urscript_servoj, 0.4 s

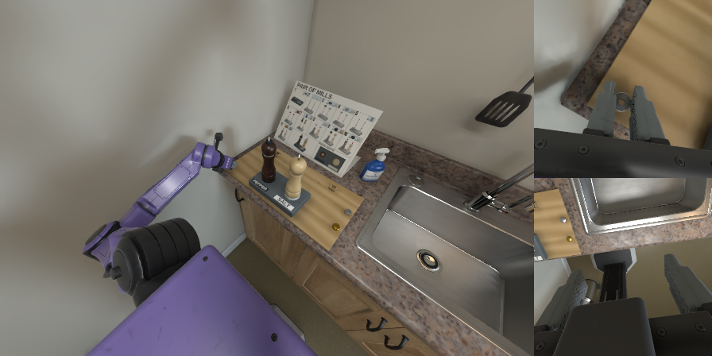R joints 142 0 18 26 58 -159 79, 553 -199 487, 0 0 -100, 0 -100 0, 94. L joints 144 133 41 120 25 77 -3, 437 547 48, 61 21 -76, 32 -95 0, 21. Torso joints 804. Base. Head 41 49. Camera 110 52 604, 50 43 -75, 66 -75 0
servoj([2.4844, -0.0021, 0.3079, 0.4568, 1.0134, -2.7812, 1.3728]) # right
rq_move(0) # right
servoj([2.5215, 2.3219, 0.7167, 2.0962, 0.4300, 1.3479, -0.0512]) # left
rq_move(199) # left
set_torso([0.804])
set_base([0.000, 0.000, 0.0000])
set_head([0.7161, 0.8492])

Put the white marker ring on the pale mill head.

servoj([2.4781, -0.0038, 0.3097, 0.4451, 1.0276, -2.7992, 1.3887]) # right
servoj([2.5153, 2.1560, 0.8900, 2.2721, 0.4336, 1.6634, 0.0338]) # left
rq_move(255) # left
set_base([0.000, 0.000, 0.0001])
